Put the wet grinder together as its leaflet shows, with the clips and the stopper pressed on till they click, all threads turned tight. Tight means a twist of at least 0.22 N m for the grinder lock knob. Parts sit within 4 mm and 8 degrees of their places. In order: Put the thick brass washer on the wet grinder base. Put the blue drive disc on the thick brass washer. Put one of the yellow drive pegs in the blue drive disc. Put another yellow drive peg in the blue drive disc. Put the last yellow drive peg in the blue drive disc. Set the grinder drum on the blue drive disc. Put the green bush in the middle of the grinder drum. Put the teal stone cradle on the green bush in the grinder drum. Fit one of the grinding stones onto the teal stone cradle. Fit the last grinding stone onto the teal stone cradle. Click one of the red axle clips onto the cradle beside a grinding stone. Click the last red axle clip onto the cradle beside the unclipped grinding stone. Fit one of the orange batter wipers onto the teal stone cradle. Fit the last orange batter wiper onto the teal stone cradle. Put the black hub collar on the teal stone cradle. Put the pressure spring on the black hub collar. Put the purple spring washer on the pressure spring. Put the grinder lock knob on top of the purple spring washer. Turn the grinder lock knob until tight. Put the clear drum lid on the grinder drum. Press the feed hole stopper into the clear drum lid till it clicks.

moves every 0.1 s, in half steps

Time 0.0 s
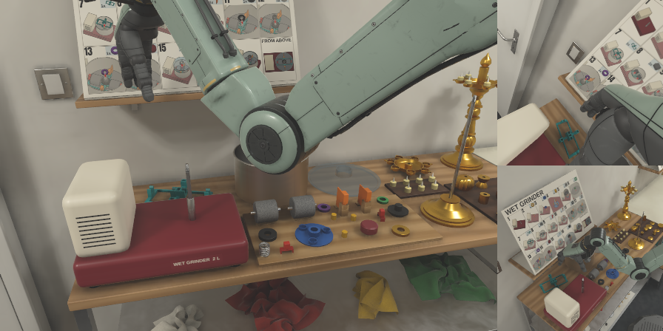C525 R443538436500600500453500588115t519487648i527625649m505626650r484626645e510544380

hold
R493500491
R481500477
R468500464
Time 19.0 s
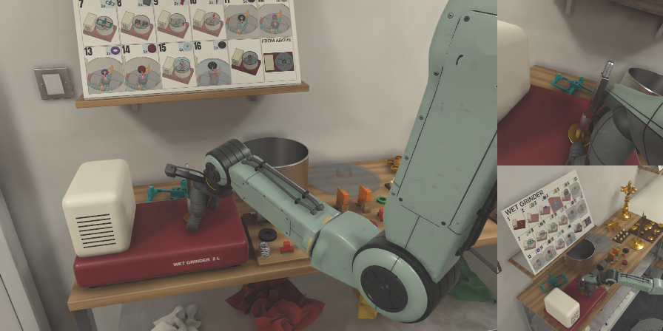C525 R463617436464593502498497600020t522529629i523583631m508554576r486552568e544574340

Rt500499500i500501500
hold
Rt500498500i500501500
Rt500498500i500502500
Rt500497500i499504500
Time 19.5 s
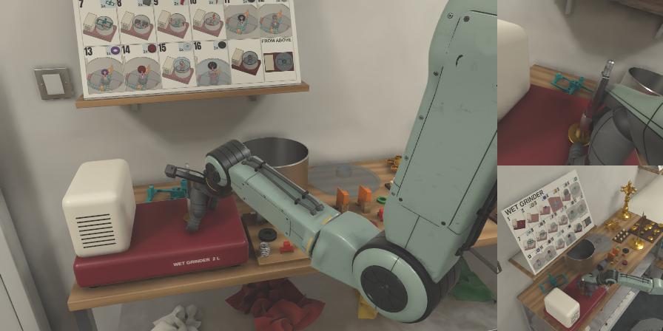C525 R463618436464593502498497600023t522527629i523585631m508554576r486552568e544574340

Rt500496500i499506500m500499504r500499503
Rm500499508r500499506
Ri500502499m500498509r500499506
R500496500m500500507r500499506
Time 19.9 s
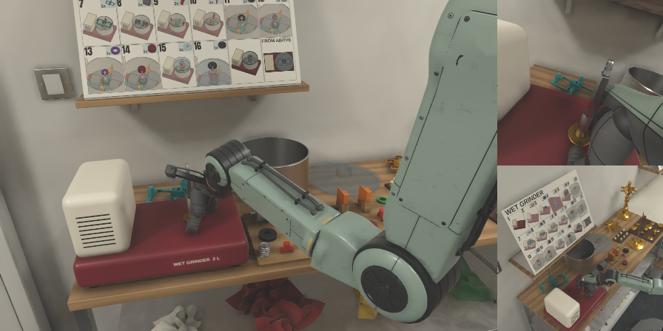C525 R463618436464593502498497600029t522523629i522590631m508552584r487551573e544574340

R502480501i500499500m500500505r500498505
R507466500r500498505
R531472500500504500500m500500502
R556488501500506500500t499501500i500498500
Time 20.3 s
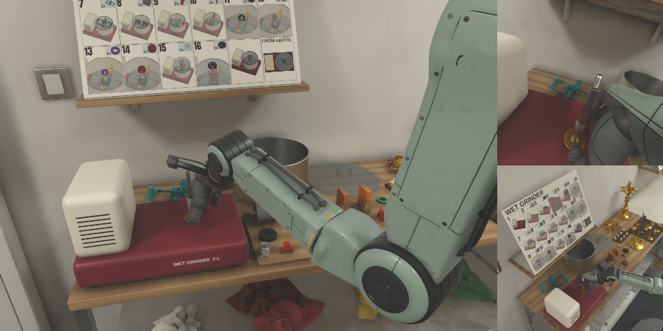C525 R466612436464593503500497600029t522523629i522590631m508552589r487548579e546574339

R577500500499508502500i500501500
R592506499499510502500t500503500i500498499r500500499
R599510498502510501500t500501500i500498500r500500501
R600512497502510501500t500501500i500498500r500501500
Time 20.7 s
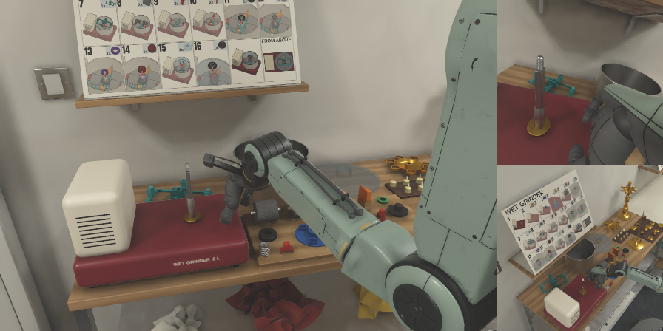C525 R485613436463593505506497600026t522525629i522588630m508552589r487548579e553575330

R600512497500512500500t501504499i501496499m500500498r500500499
R599514498500512500500t500501500i500499500m500500501r500500499
R597516497500512500500t500503499i500497499m500500499r500500499
R599520498500510500500t500499501i500501501m500500501r500500501
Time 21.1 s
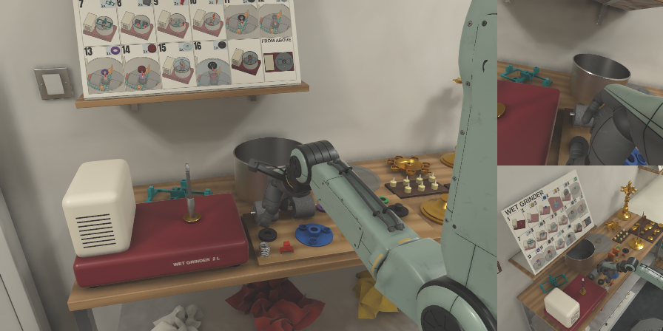C525 R508616436463592508515497599022t522527628i522585630m508552589r487548579e557574320

R596524499500510500500
R594526498502510501500m500500501
R593528500502508501500
R589530500500506500500
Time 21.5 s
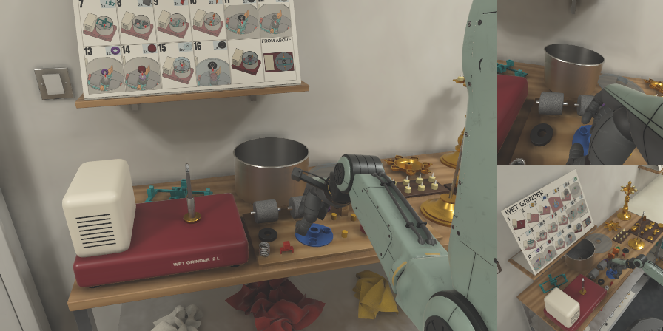C525 R529622436462592511522497598023t522527629i523586631m508552589r487548580e554574313

R569526502499506497500
R548518501499504497500
R525510501
hold
